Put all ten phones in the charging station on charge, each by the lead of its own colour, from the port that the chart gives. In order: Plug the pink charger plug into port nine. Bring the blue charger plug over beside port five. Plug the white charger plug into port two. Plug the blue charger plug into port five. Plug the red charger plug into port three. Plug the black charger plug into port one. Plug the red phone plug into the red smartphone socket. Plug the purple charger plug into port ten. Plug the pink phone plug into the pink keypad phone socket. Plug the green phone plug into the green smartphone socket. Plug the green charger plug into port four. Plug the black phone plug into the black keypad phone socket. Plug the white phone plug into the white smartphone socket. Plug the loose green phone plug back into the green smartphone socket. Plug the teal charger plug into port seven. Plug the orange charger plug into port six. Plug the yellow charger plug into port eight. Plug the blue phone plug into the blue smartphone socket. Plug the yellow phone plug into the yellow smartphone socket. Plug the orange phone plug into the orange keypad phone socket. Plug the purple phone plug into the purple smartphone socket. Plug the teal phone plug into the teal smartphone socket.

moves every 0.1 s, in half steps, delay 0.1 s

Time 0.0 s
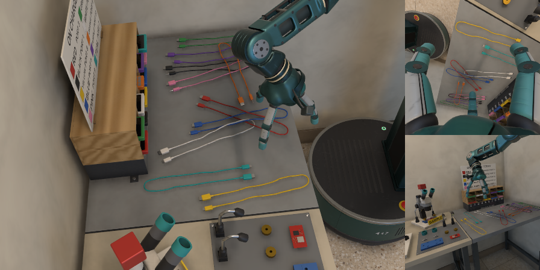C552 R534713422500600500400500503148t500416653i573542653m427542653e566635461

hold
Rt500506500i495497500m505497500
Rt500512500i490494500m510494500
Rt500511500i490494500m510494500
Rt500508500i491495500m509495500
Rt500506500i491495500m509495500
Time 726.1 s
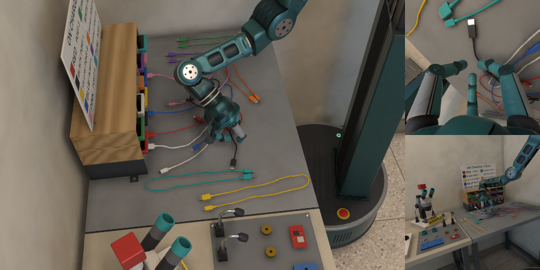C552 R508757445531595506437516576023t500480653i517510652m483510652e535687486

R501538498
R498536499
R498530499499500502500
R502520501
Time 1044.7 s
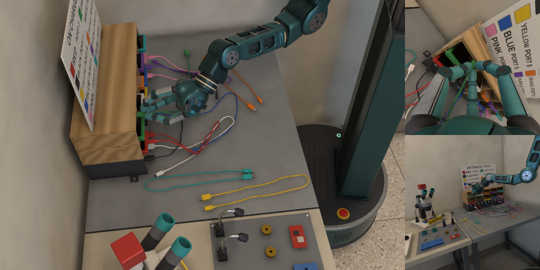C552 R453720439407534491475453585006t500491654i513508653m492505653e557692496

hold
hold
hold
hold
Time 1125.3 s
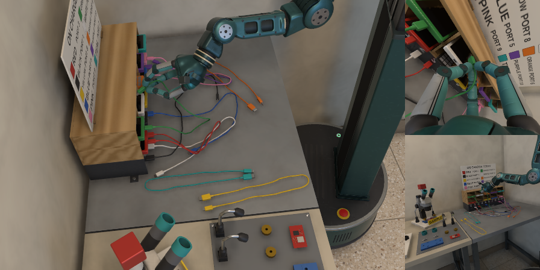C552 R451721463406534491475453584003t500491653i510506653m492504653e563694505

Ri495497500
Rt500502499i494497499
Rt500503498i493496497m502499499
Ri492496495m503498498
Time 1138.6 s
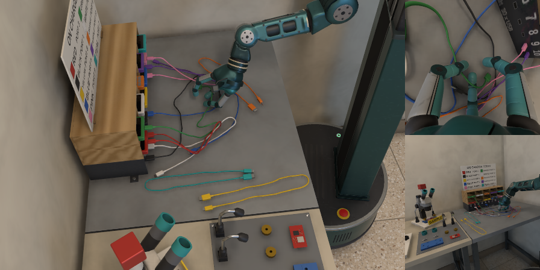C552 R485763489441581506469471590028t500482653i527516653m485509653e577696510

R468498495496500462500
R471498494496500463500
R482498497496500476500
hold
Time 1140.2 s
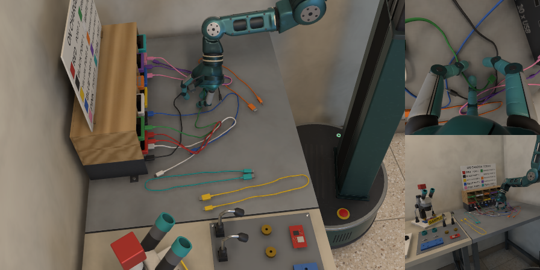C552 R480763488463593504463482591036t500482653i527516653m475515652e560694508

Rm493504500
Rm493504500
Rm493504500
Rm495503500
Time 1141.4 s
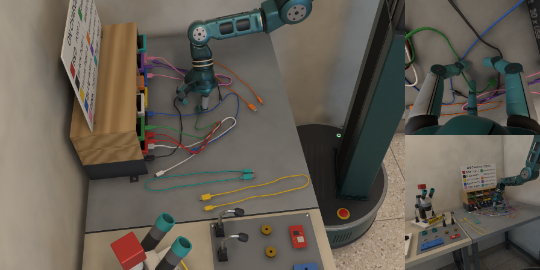C552 R478764483483598509461485591044t500482653i527516653m464521653e545688504

R488498470505502468500
R492500477503502474500
R494500484504502480500
R492502485502502484500
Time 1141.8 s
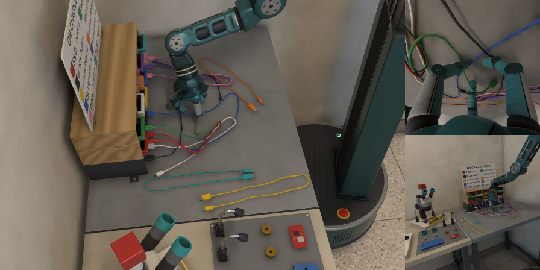C552 R477764478502599513460489591044t500482653i527516653m464521653e528678499

R492500485502500486500
R497498489503500490500
R503498497502500494500e463458490
hold
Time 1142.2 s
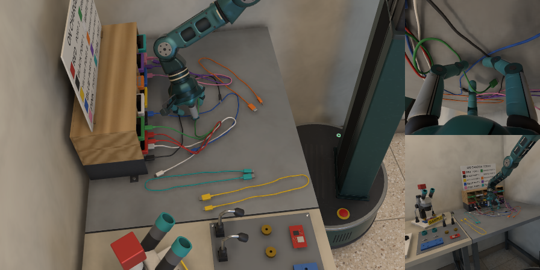C552 R476764475510598515460491591044t500482653i527516653m464521653e515666495

hold
hold
hold
Rm493504500
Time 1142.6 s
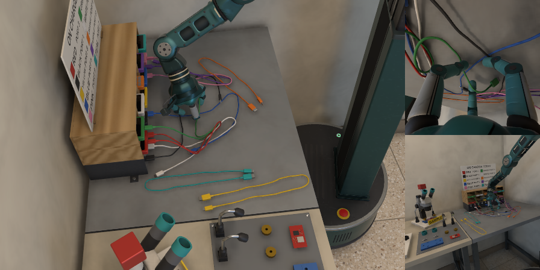C552 R476764476510598514460491591044t500482653i527516653m463521653e515665495

Rm489506501
Rm489506501
Rm489506500
Rm489506499
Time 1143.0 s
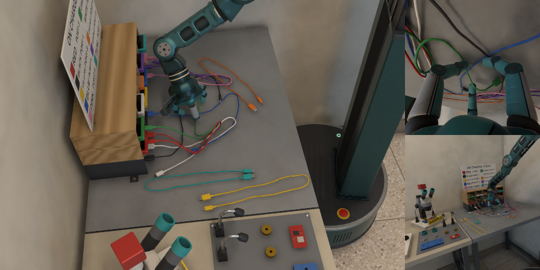C552 R476764476510598514460491591055t500482653i527516653m450529653e515665495

Rm489506499
Rm491505499
Rm494504500
Rm495503500
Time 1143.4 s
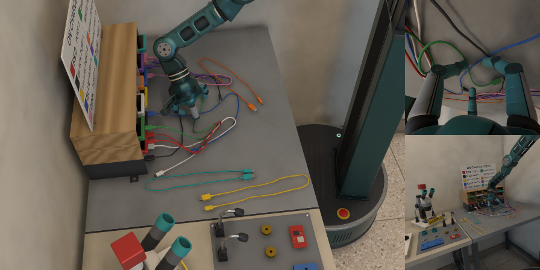C552 R476764476510598514460491591063t500482653i527516653m439535653e515665495

Rm496502500
Rm496502500
Rm496502500
hold
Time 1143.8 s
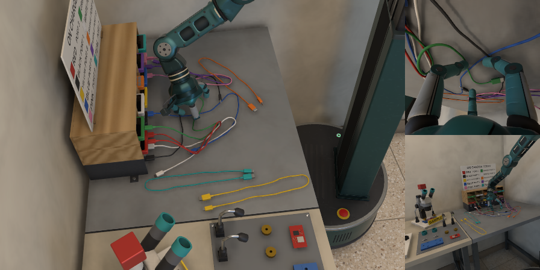C552 R476764476510598514460491591066t500482653i527516653m435538653e515665495

hold
hold
hold
hold
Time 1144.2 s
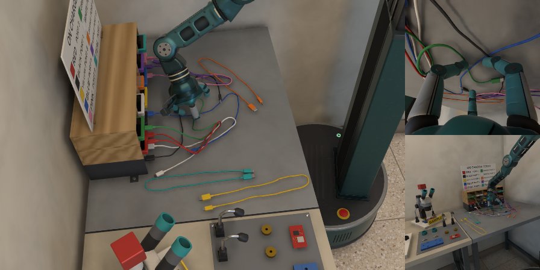C552 R476764476510598514460491591067t500482653i527516653m433538653e515665495

hold
hold
hold
hold
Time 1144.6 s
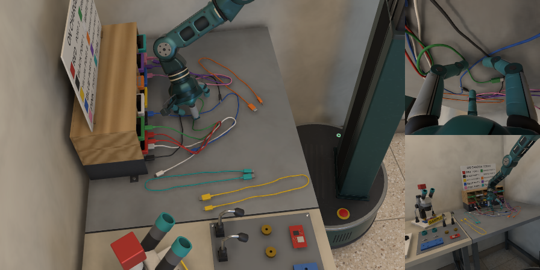C552 R476764476510598514460491591067t500482653i527516653m433538653e515665495

R498490499t500503500i496498500m502499500
R498480499i491495500m507496500
R504472509499502502500i489493500m510494500
R505468520498506506500i489494500m509495500
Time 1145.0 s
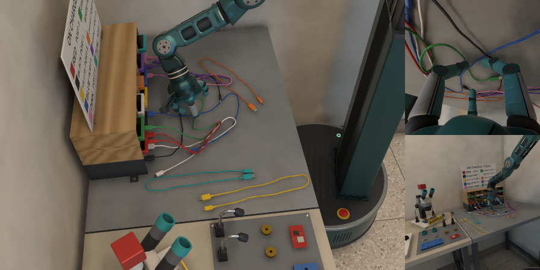C552 R476759477509599514461491591052t500485653i518511653m441534653e522673497

R506470537494512513500i494497500m510495500
R506472552493516519500i496498500m510494500
R507478571491520524500m510494500
R509484579490524526500m510494500
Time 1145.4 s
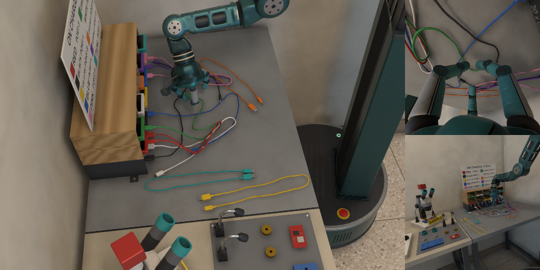C552 R477754486498600508472491595041t500485653i514508653m452528653e538685505

R508496573492520523500m510494500
R505508555494512513500m510494500
R502510530498504506500m510494500
Rm511494500
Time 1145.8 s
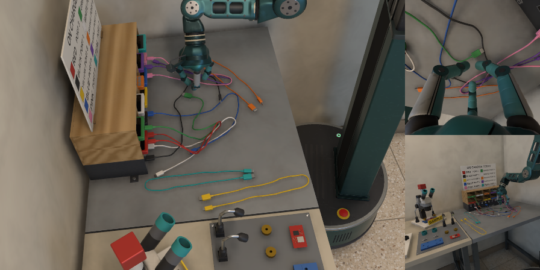C552 R478754498487599504482494598031t500485653i513508653m464521653e548690511

Rm511494500
Rm511494500
Ri502501500m508495500
Ri505503499m505497501
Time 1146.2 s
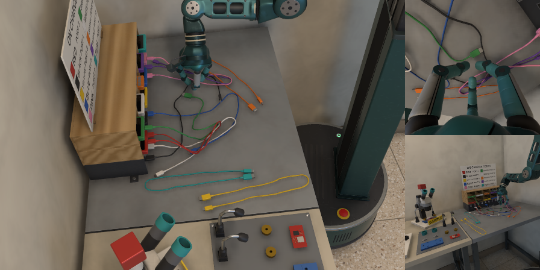C552 R478754498487599505482493598022t500485653i513508653m476514653e548690511

Rm505497501
Ri505503499m506497500
Ri505503500m507496499
Ri506503500m506497499
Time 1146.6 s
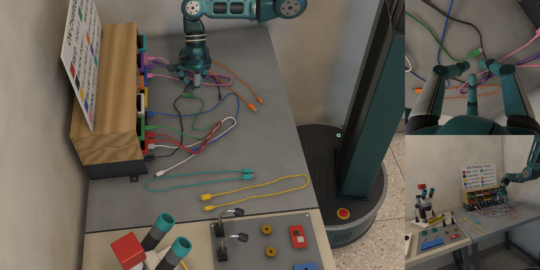C552 R478754498487599505482493598021t500485653i519511652m483510653e548690511

Ri506504500
Ri506504500
hold
hold
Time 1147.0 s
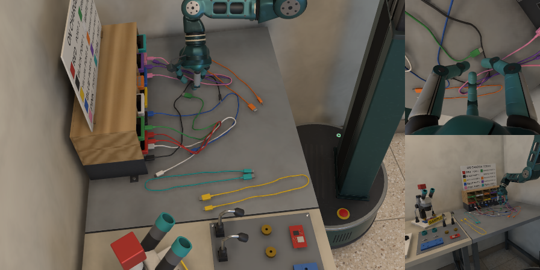C552 R478754498487599505482493598024t500485653i526515652m486508653e548690511

R498504499
R496518499
R493532496502502501500
R491540495
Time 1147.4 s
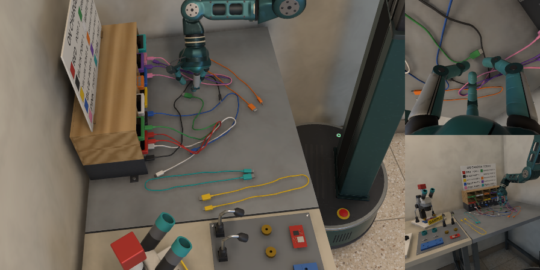C552 R477758498487599505482492598025t500485653i527516652m486508653e546689511

R491540493
R493532496498500493500
R494524498494500486500
R496516501495500488500
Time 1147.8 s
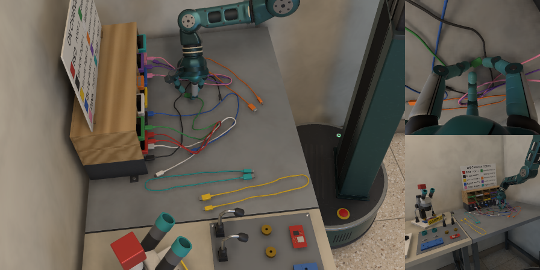C552 R475765497493600503482495598025t500485653i527516652m486508653e539686511

R499510502
R502508501i501500501
R504508501i501500502
hold
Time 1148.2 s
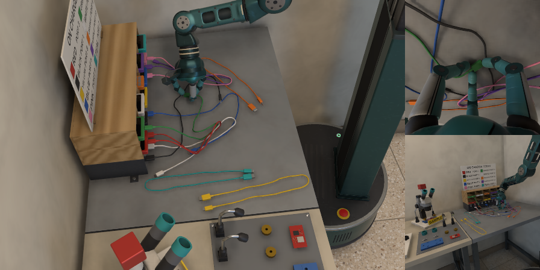C552 R475766497493600503482496598024t500485653i526515652m486508653e537685511

Ri500500502
Ri501501502
hold
R504508499i503502502
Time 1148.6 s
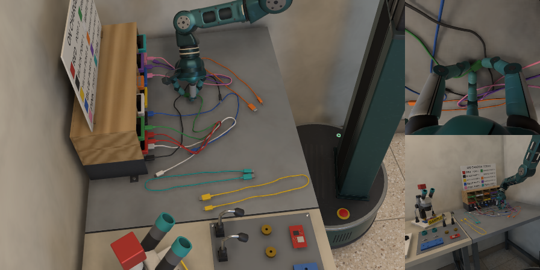C552 R475766497493600503482495598024t500485653i525515652m486508653e538685511

Ri505503502
Ri506503502
Ri506504502
Ri501500500
Ri497498499
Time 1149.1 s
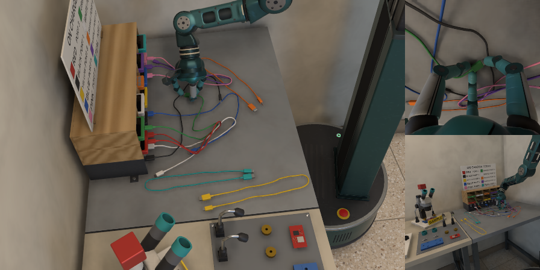C552 R475766497494600503482496598027t500486652i531518654m486508653e537685511

Ri496498498
Ri496498498m499500500
Ri495497497
Ri495497498
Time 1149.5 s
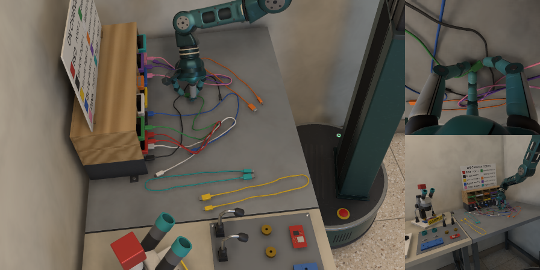C552 R475766497494600503482496598025t500486652i528516652m486508652e537685511

hold
Rt500507500i500500501m505497500
Ri501500502
Rt500507500i500500502
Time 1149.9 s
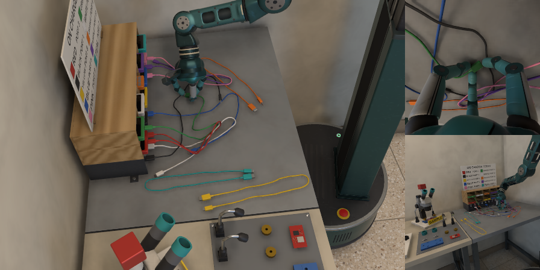C552 R475766497494600503482496598023t500488653i527516652m487508653e537685511

Rt500507499
Rt500509498i498499500
Rt500511496i497498499
Rt500511494i497498498
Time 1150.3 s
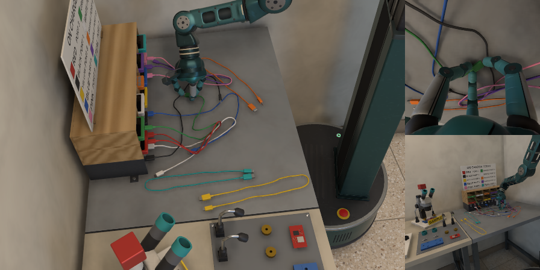C552 R475766496494600503482496598021t500491654i528516654m487508654e537685511

hold
Rt500500497i498499498
Ri497498498m503499499
Rt500501497i495497498
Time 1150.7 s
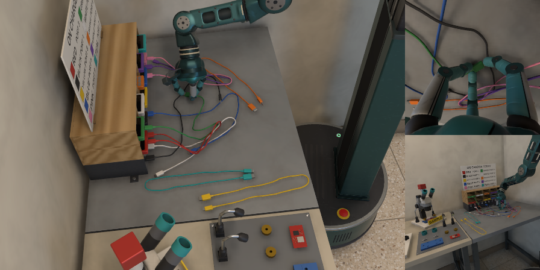C552 R475766497494600503482496598021t500490652i529517653m488507653e537685511

Ri493496498
Rt500505498i491495498
Rt500506500
R499500502501500502500
R502492501503500505500t500501501i497499500
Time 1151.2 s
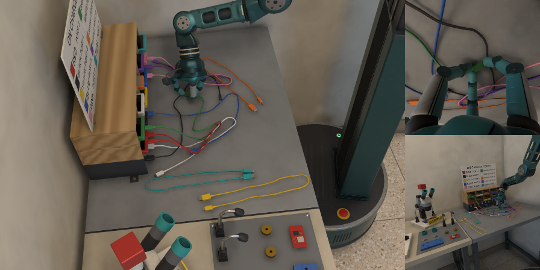C552 R475766497493600504482495598020t500491653i528516653m488507653e538685511

R502482501505500512500t500502499i497498499
R504474499507500519500
R504480499504500516500i501501500
Rt500501499m502499499
